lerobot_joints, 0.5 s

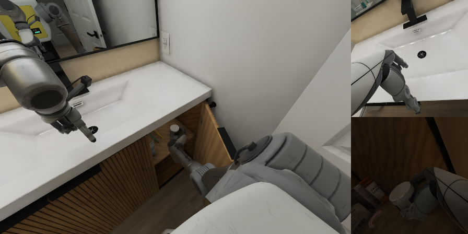R joints 16 8 13 48 81 34 9, 650 -506 38, 93 -13 -34, -11 -99 9, 61, tips 12 13 134, 26 91 136, 7 89 135, -11 47 60. L joints 95 38 -74 102 -106 90 -74, 552 -21 502, -14 -17 -98, -92 -34 19, 73, tips 9 10 133, 17 -111 135, 6 -47 81, -11 -43 72. Torso joints 619. Camera 118 -54 875, 54 -46 -70, -65 -76 0
{"right_j1.pos": 16.3, "right_j2.pos": 8.4, "right_j3.pos": 13.4, "right_j4.pos": 48.5, "right_j5.pos": 81.0, "right_j6.pos": 33.7, "right_j7.pos": 9.1, "right_grip.pos": 59, "right_thumb_x.pos": 12.5, "right_thumb_y.pos": 13.3, "right_thumb_z.pos": 134.1, "right_index_x.pos": 26.2, "right_index_y.pos": 90.9, "right_index_z.pos": 135.8, "right_middle_x.pos": 7.3, "right_middle_y.pos": 89.4, "right_middle_z.pos": 135.0, "right_ring_x.pos": -11.1, "right_ring_y.pos": 47.1, "right_ring_z.pos": 60.3, "left_j1.pos": 94.8, "left_j2.pos": 38.1, "left_j3.pos": -74.5, "left_j4.pos": 102.1, "left_j5.pos": -106.4, "left_j6.pos": 89.6, "left_j7.pos": -73.6, "left_grip.pos": 70, "left_thumb_x.pos": 8.7, "left_thumb_y.pos": 10.1, "left_thumb_z.pos": 133.0, "left_index_x.pos": 16.7, "left_index_y.pos": -110.7, "left_index_z.pos": 134.8, "left_middle_x.pos": 6.3, "left_middle_y.pos": -46.7, "left_middle_z.pos": 80.8, "left_ring_x.pos": -11.1, "left_ring_y.pos": -43.1, "left_ring_z.pos": 71.5, "t1.pos": 618.7}

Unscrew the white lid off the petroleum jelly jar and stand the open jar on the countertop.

{"right_j1.pos": 15.6, "right_j2.pos": 8.1, "right_j3.pos": 14.3, "right_j4.pos": 50.1, "right_j5.pos": 81.7, "right_j6.pos": 33.0, "right_j7.pos": 7.3, "right_grip.pos": 44, "right_thumb_x.pos": 15.6, "right_thumb_y.pos": 51.7, "right_thumb_z.pos": 124.5, "right_index_x.pos": 23.6, "right_index_y.pos": 68.8, "right_index_z.pos": 132.9, "right_middle_x.pos": 6.0, "right_middle_y.pos": 71.1, "right_middle_z.pos": 130.8, "right_ring_x.pos": -11.1, "right_ring_y.pos": 47.2, "right_ring_z.pos": 60.4, "left_j1.pos": 94.8, "left_j2.pos": 38.1, "left_j3.pos": -74.5, "left_j4.pos": 102.1, "left_j5.pos": -106.4, "left_j6.pos": 89.6, "left_j7.pos": -73.6, "left_grip.pos": 70, "left_thumb_x.pos": 8.8, "left_thumb_y.pos": 9.9, "left_thumb_z.pos": 133.1, "left_index_x.pos": 16.6, "left_index_y.pos": -112.5, "left_index_z.pos": 134.8, "left_middle_x.pos": 6.3, "left_middle_y.pos": -46.7, "left_middle_z.pos": 80.7, "left_ring_x.pos": -11.8, "left_ring_y.pos": -43.3, "left_ring_z.pos": 71.9, "t1.pos": 618.7}
